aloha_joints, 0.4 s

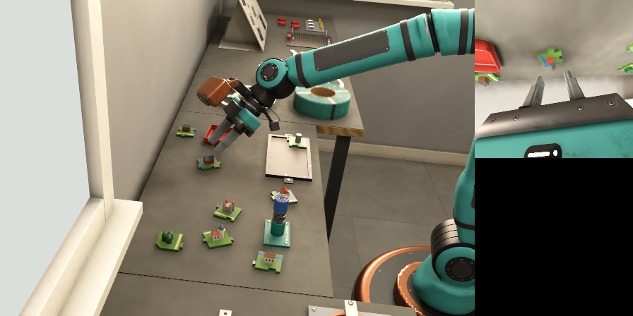R joints -1 -1 118 43 36 -66, 723 97 62, 52 40 -75, -61 79 0, 41. Camera 379 1153 685, 22 -83 -51, -95 -30 7
[-0.012, -0.022, 2.056, 0.745, 0.628, -1.157, 0.37]

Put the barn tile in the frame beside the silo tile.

[-0.030, 0.025, 2.072, 0.801, 0.573, -1.215, 0.37]
